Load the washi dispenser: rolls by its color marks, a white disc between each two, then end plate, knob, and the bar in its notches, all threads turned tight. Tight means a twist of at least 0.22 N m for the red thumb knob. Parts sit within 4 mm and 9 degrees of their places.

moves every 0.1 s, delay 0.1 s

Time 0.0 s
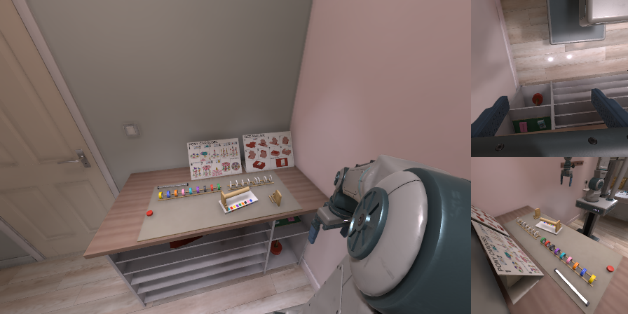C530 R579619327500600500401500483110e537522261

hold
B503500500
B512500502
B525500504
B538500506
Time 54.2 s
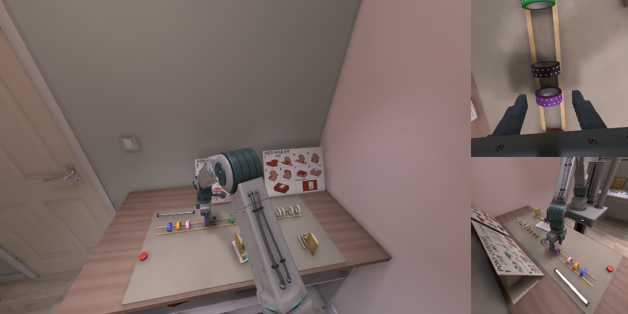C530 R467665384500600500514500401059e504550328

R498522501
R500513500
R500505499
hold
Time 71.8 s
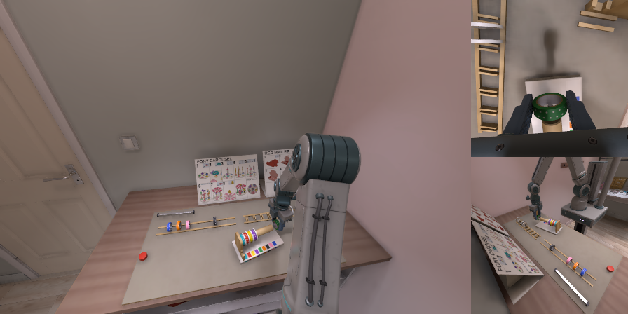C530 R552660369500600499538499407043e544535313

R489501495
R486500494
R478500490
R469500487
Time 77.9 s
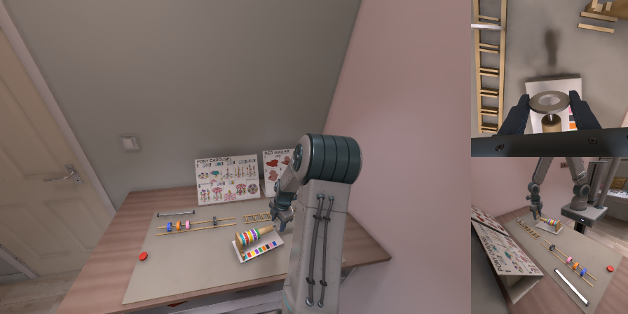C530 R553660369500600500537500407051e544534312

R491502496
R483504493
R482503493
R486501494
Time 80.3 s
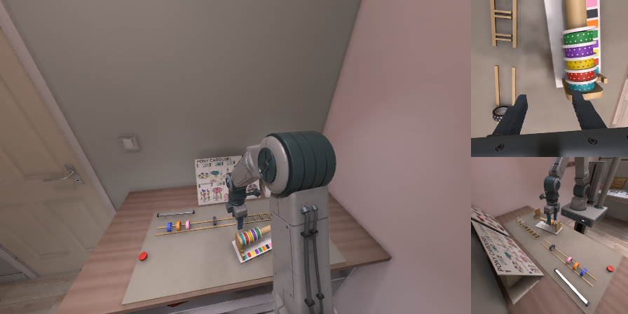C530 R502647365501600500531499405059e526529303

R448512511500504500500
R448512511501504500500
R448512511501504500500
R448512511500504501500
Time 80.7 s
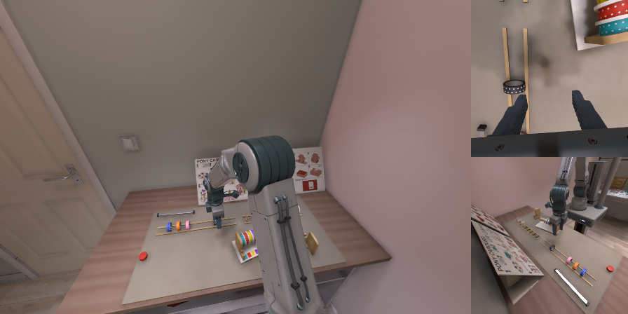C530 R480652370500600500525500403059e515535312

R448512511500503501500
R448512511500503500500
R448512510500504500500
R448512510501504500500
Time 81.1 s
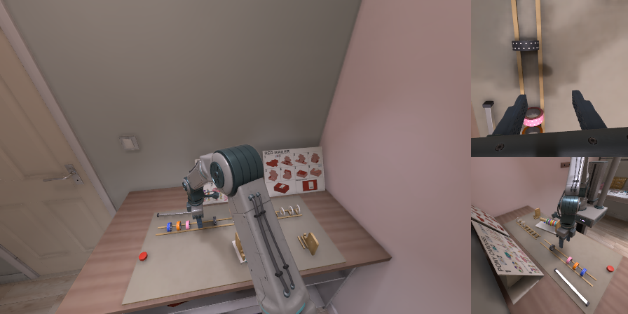C530 R458657375501600499520499402059e503544320

R449512511501504501500
R454510509500503501500
R463508508500503501500
R479505504
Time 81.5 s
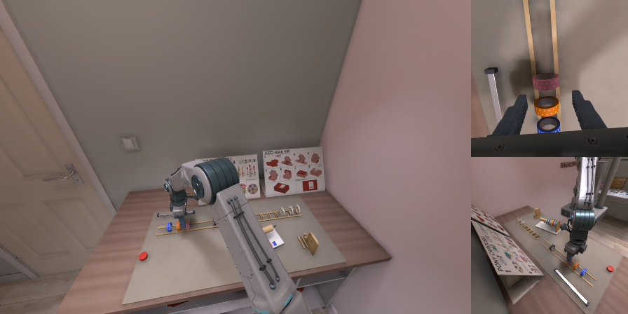C530 R438662379500600499515499401059e490556325

R493502501
hold
hold
R496511500
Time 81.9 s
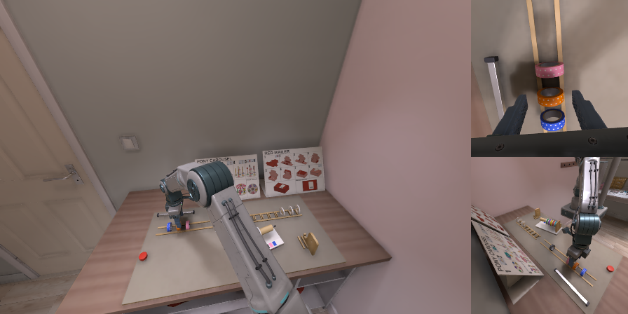C530 R434663380500600500514500401059e486559326

R493522499
R495526499
R498521499
R500513499
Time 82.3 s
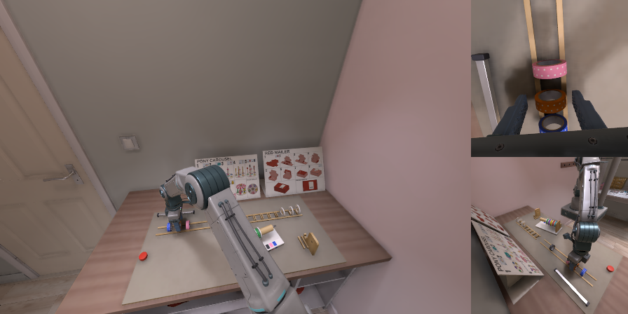C530 R432671380500600500514500401059e484563328

R500506500
hold
hold
R501500500500500500482
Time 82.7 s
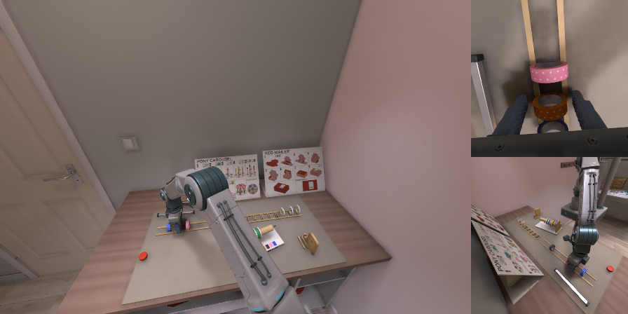C530 R432674380500600500514500401059e483565329

hold
hold
hold
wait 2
R500482500
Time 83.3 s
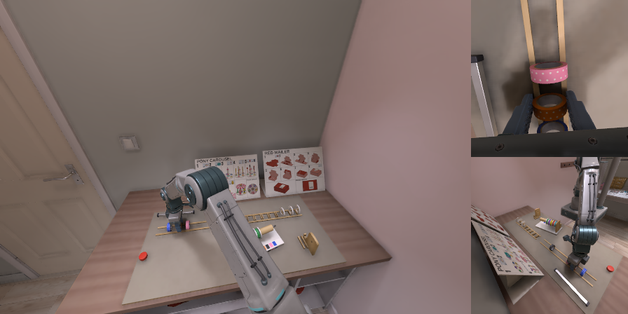C530 R432674380500600500514500401043e483565329

R501464500
R509453499
R520456499500499500500e517471485
R534467498500498500500e523471486
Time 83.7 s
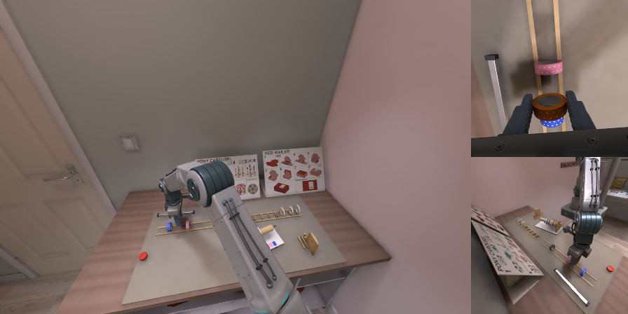C530 R435659380500600500514500401043e487559326

R546481497500497499500
R553490497500497499500
R554493497500497500500
R554494496499497500500
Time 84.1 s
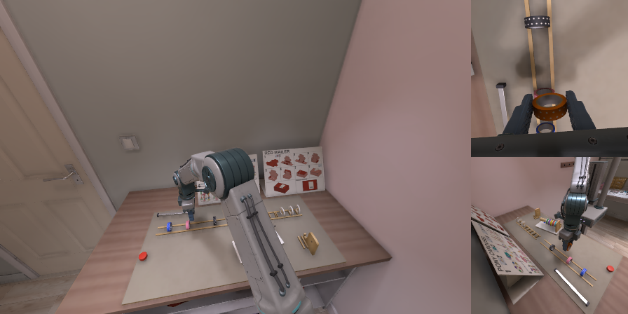C530 R454651378500600500518500402043e498547320

R554494497499497500500
R553494497500497500500
R553494496500497499500
R553494496500497499500
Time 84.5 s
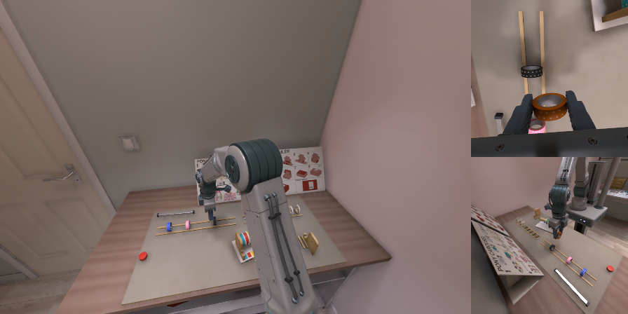C530 R477649376499600500523500403043e511539316

R554495497500497500500
R554495497500497500500
R554494497500497500500
R553494497499497499500
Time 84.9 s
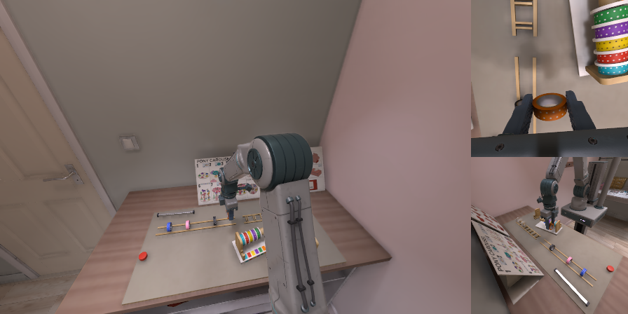C530 R499647375500600501527501404043e522534311

R554494497499497499500
R554494496500497500500
R554494496500497500500
R553494496500497500500
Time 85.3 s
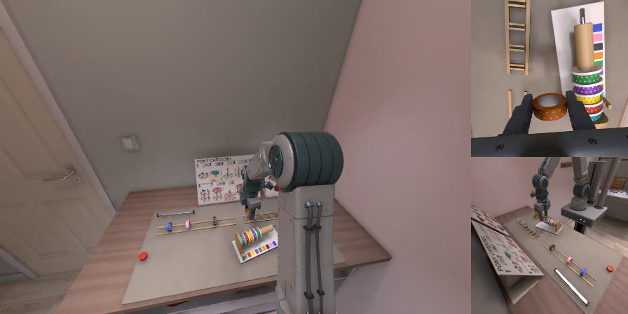C530 R522644373500600500531500405043e531530306

R553495497500497500500
R554496497500497499500
R552499497500497499500
R542511497
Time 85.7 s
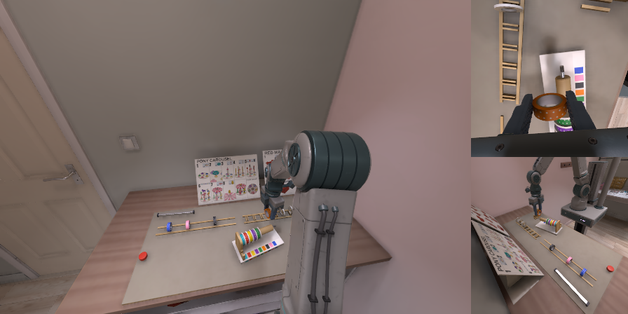C530 R545642371500600500536500407043e538529303

R531525498500499500500
R516533499e507510522
R505533500
R499521500
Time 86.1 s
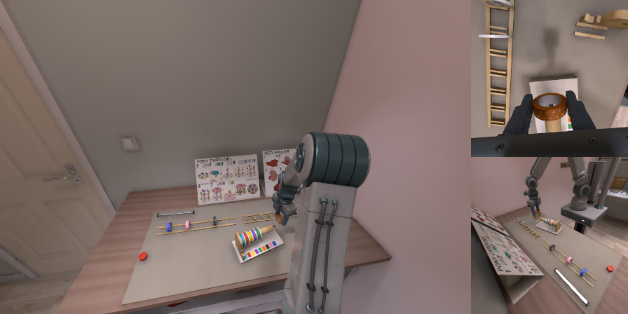C530 R556653370500600500537500407043e543532308

hold
hold
R500500500
R499502500
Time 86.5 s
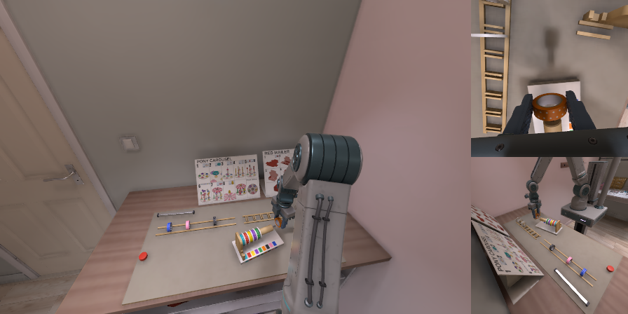C530 R556657370500600500537500407043e544534312

R494507497
R488512495
R487511494
R488507495
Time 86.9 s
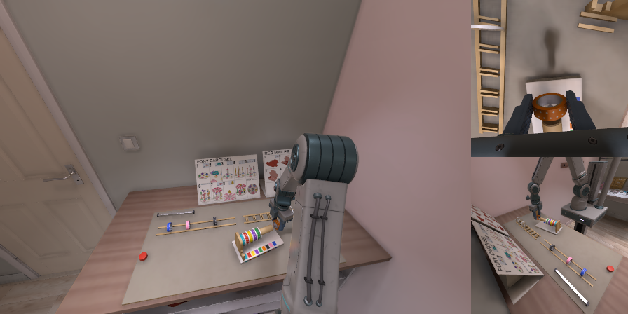C530 R552660369500600500537500407043e543535313

R490502495
R489500495
R483500493
R477500490
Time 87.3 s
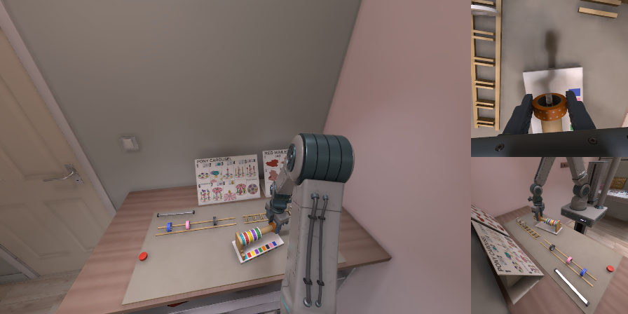C530 R548661367500600500537500407043e541534313

R471500488
R469499487
R475500490
R483500493
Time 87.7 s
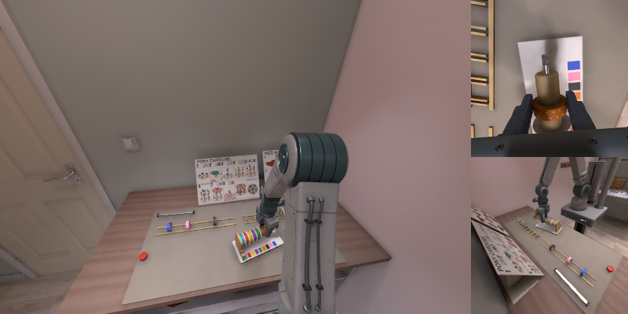C530 R536661362500600500537500407043e536532310

R492500496
R497500499500499500519
R499500500
hold
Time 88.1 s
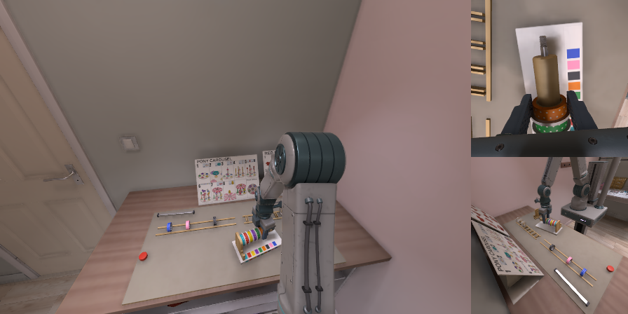C530 R532661361500600500538500407060e534532309

hold
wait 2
R503482503
R508467509500501500504
R520470520500502500500
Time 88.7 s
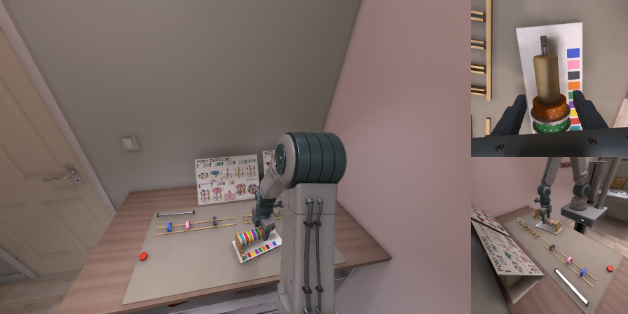C530 R533659361500600500538500407062e534531307

R531486531499503500500
R537500539499504500500
R538507540500504500500
R538510539501504500500
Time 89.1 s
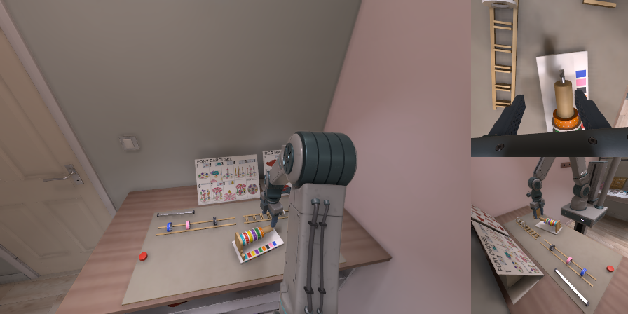C530 R544651373500600499534499406066e539532309

R539510539501503500500
R538510539500503500500
R536511538500504500500e514526530
R530514531
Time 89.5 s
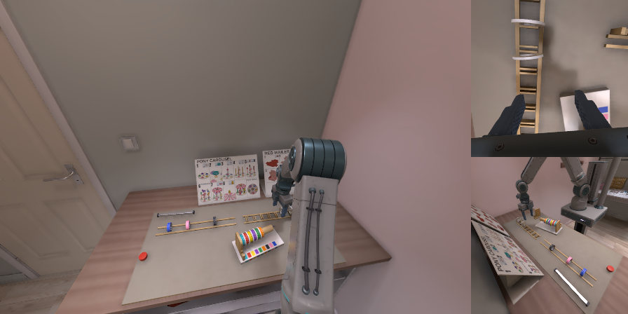C530 R560655389500600500529500404066e547542323

R522516523501502499500
R512511512
hold
R500500500500500500500
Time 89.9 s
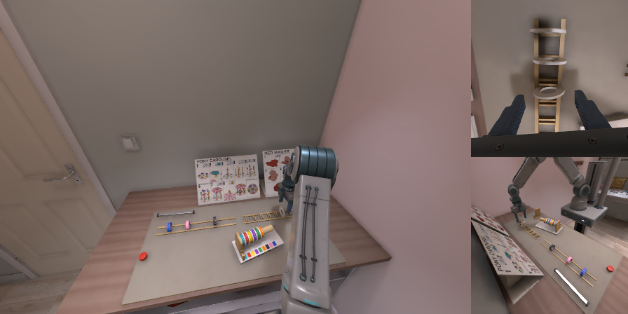C530 R570661399500600500526500403066e551550331

hold
hold
R495511499
R492523498500499500500
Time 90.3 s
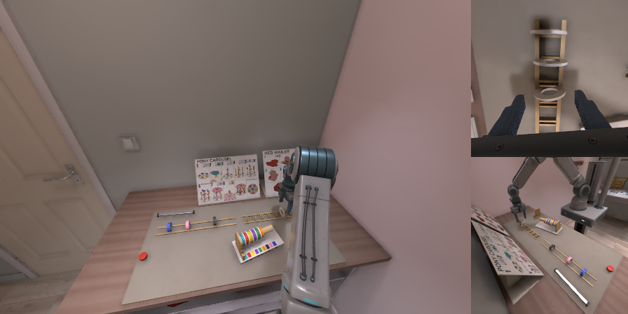C530 R570661399500600500526500403066e551550332

R493528499
R498524500
R500515499
R500506499
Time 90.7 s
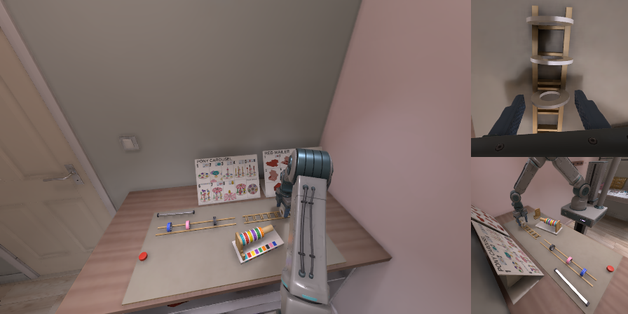C530 R568671399500600499527500404066e551555336

R500501500
hold
R500500500500500500482
hold
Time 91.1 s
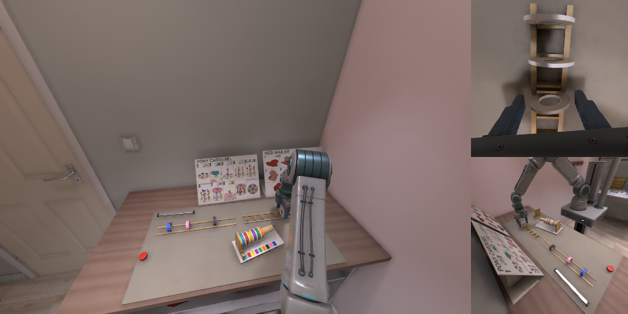C530 R568673399500600500527500404066e551555336

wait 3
R500500500500500500496
hold
hold
R500484500
R499470498
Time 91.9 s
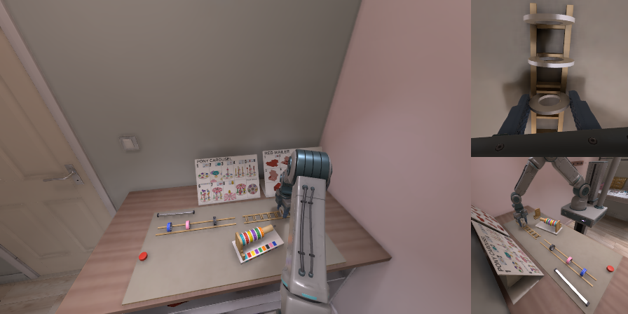C530 R568673399500600500527500404051e551555336

R495465489501499500500
R489473477500497500500
R484484467500496500500
R480495461500496500500
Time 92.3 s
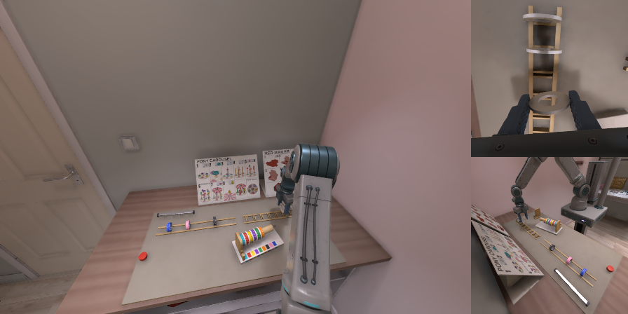C530 R566660394500600500529500404051e549546328

R479500458499496500500
R479501458499495500500
R482501463500496500500
R486501471500497501500
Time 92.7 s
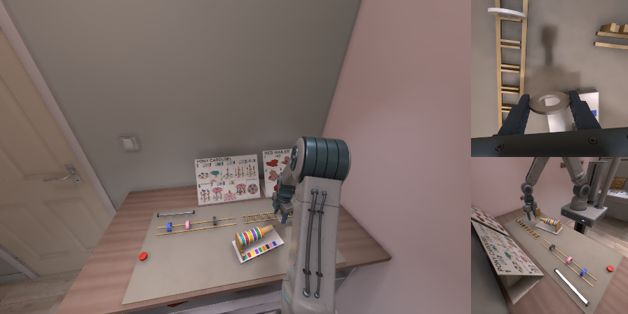C530 R557659377500600500535500406051e545538317

R492500484499498501500
R497500494499499500500
hold
hold
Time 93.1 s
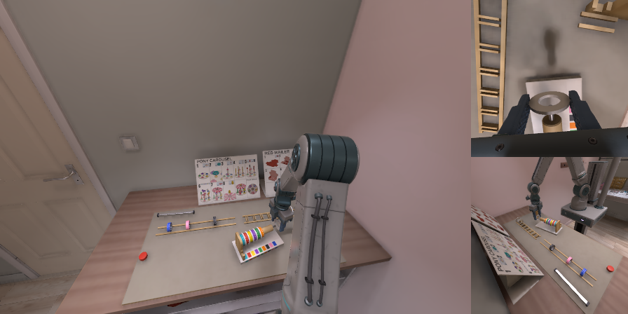C530 R553660369500600500538500407051e544535313

R493502497
R486505494
R484504493
R487501495
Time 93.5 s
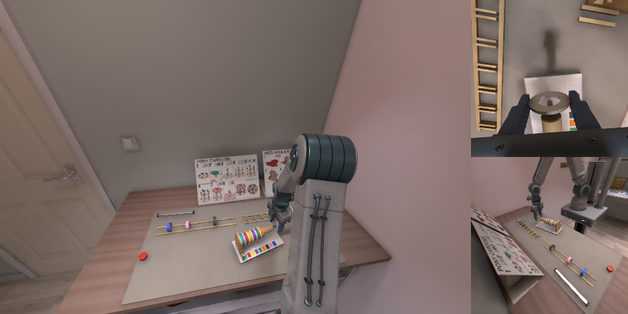C530 R550661368500600500538500407051e542534313

R488500495
R485500494
R477500490
R471500488
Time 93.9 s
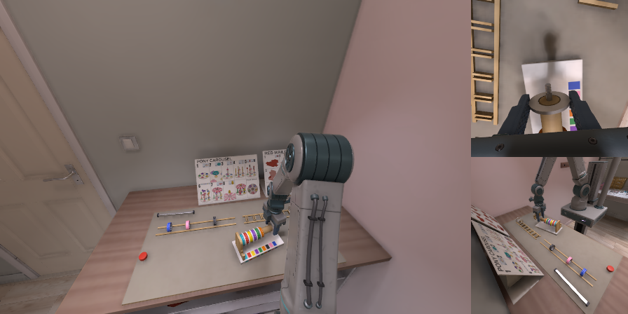C530 R544661366500600500538500407051e540533312

R475500489
R483500493
R491500496
R496500498500500500513
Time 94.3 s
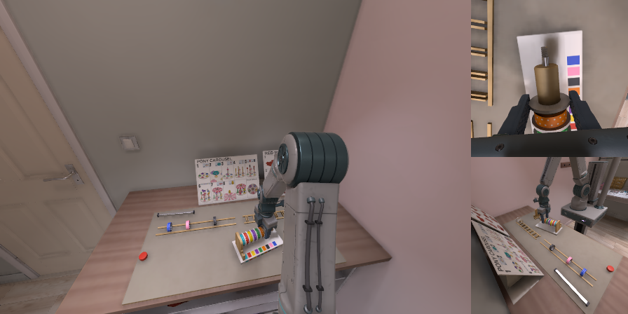C530 R535661362500600500537500407051e535532309

hold
hold
hold
hold
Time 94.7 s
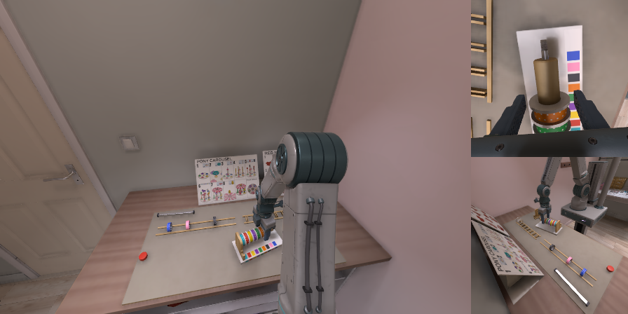C530 R533661361500600500538500407064e535532309

hold
R498483501
R493467504500500500496
R480466509500502500500
R466477515500505500500
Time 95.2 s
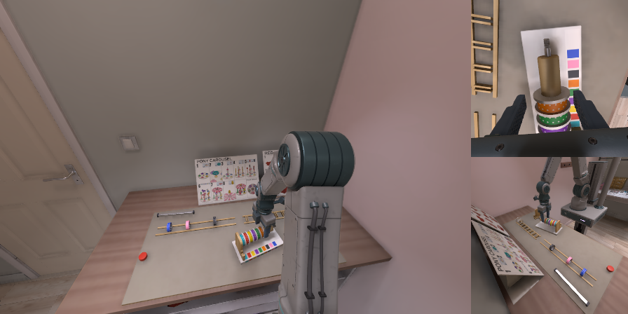C530 R532654362500600500538500407060e534529304

R457493520500506500500
R454506520500506500500e479510520
R453512521500506501500
R453513521500506500500
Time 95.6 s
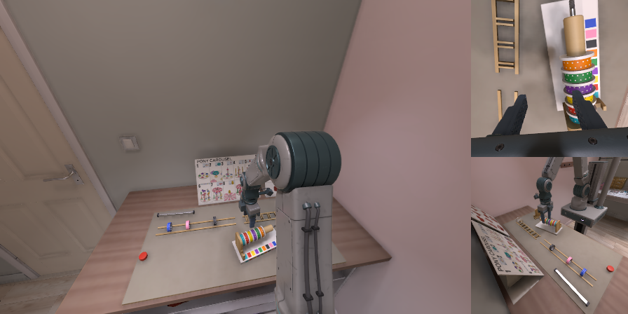C530 R516650369500600500530500405060e528531307

R454513520500506500500
R454514520500506500500
R453513521501506501500
R455514520501506501500
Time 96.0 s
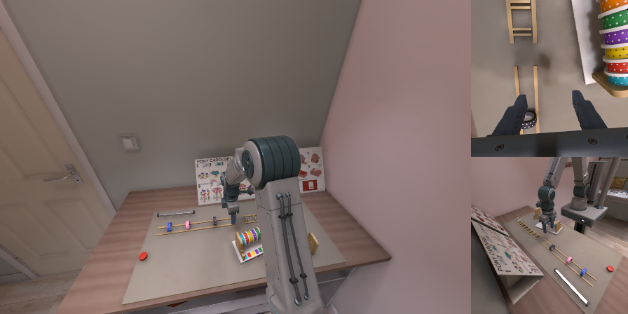C530 R496655378501600499521499402060e518538317

R463516516500505500500
R474518512500503500500
R487512507
R496504502
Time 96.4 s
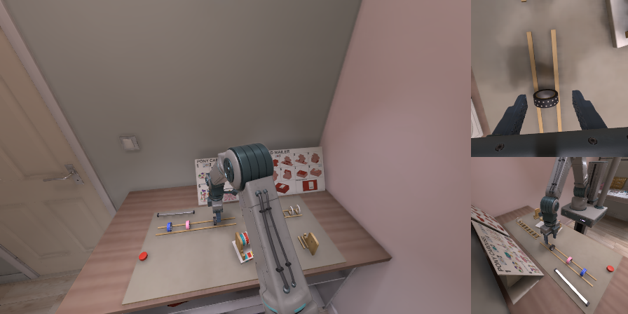C530 R481662385501600499515499401060e509546325

hold
hold
R497511500
R494523500
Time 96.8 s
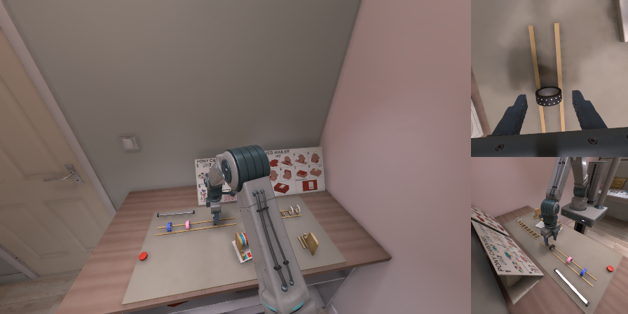C530 R479663386500600500514500401060e508547326

R494527501
R497522500
R500513499
R500506500
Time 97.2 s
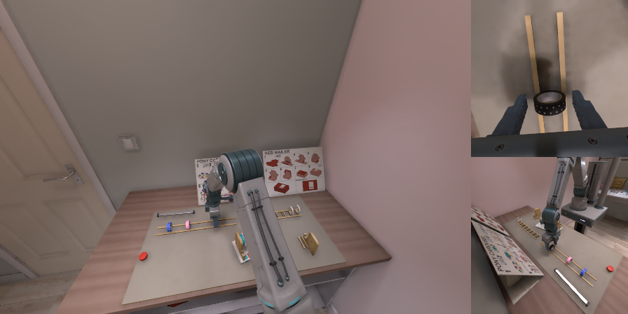C530 R477673386500600500514500401060e505552331

hold
hold
R501499500500500500482
hold
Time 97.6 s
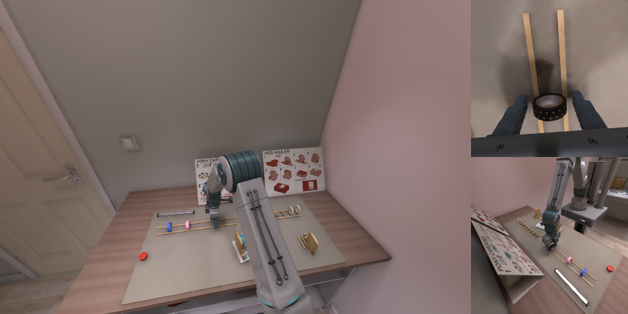C530 R477674386500600500514500401060e505553331

hold
R500500499500500500497
hold
R500500500
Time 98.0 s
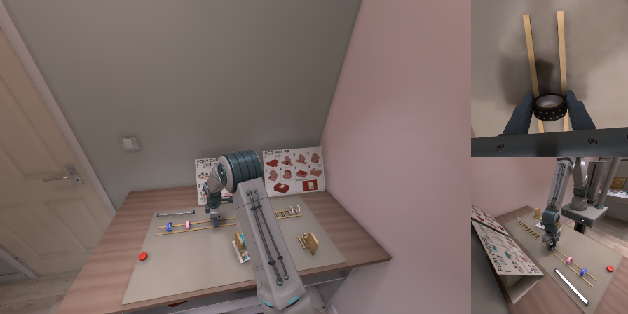C530 R478674386500600500514500401043e505553331

hold
hold
R500500500
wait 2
R500482500
R503466499
R517460497500499500500
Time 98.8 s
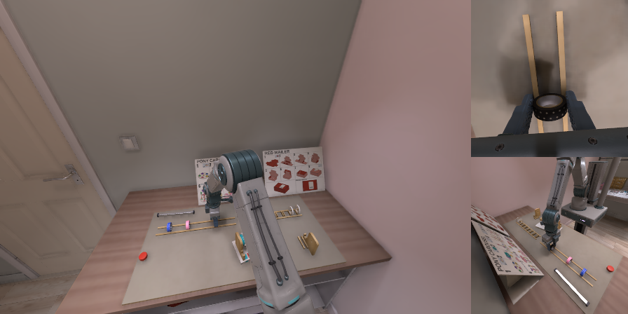C530 R478672386500600500514500401043e506552330

R531467494500497500500
R543476493500496500500
R548483490500496500500e524481483
R551487490500496500500e524484484
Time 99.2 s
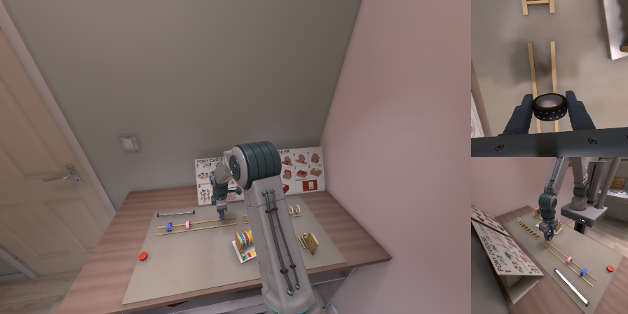C530 R489658384500600500518500402043e515542322

R551488490499495500500e524486484
R551488491499495500500e524487485
R551487491500496500500
R551487490500496500500
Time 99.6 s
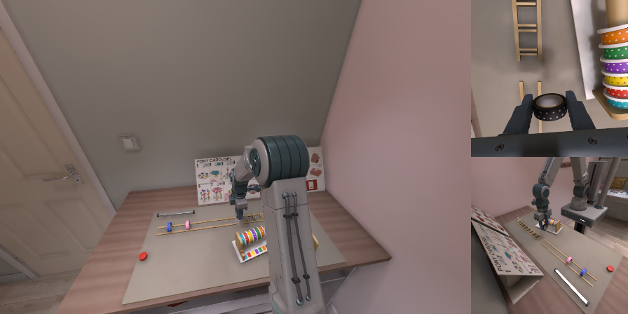C530 R510652379500600500525500403043e525536315

R551487490500496499500
R550488490500496499500
R550488490500495500500
R551488490499495500500
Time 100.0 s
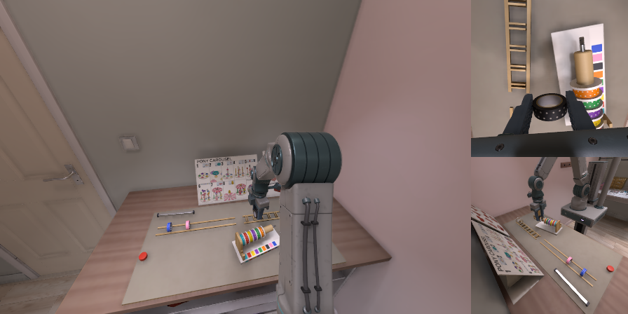C530 R532647375500600500530500405043e534531308

R550491491499496500500
R541506493500497500500
R530522494500497499500
R516532497
